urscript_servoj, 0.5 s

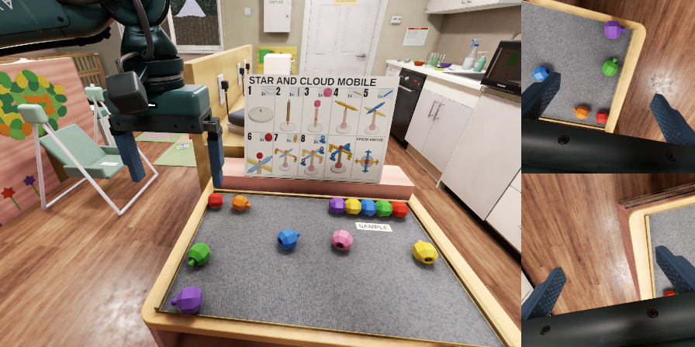R joints 131 -13 92 100 49 91 93, 314 -475 271, 0 0 -100, 0 100 0, 110. L joints 131 41 -101 106 -57 98 -116, 384 161 260, 0 0 -100, 0 100 0, 110. Torso joints 285. Base. Camera 118 10 435, 85 9 -53, 11 -99 0
servoj([2.2906, -0.2343, 1.5988, 1.7487, 0.8577, 1.5876, 1.6306]) # right
rq_move(0) # right
servoj([2.2809, 0.7209, -1.7615, 1.8469, -0.9861, 1.7055, -2.0262]) # left
rq_move(0) # left
set_torso([0.285])
set_base([0.000, 0.000, 0.0000])

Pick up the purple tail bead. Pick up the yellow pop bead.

servoj([2.4153, -0.2528, 1.8008, 1.7761, 0.7686, 1.4541, 1.5165]) # right
rq_move(106) # right
servoj([2.2950, 0.7437, -1.8488, 1.9498, -1.0044, 1.5994, -1.6224]) # left
rq_move(106) # left
set_base([0.000, 0.000, 0.0001])
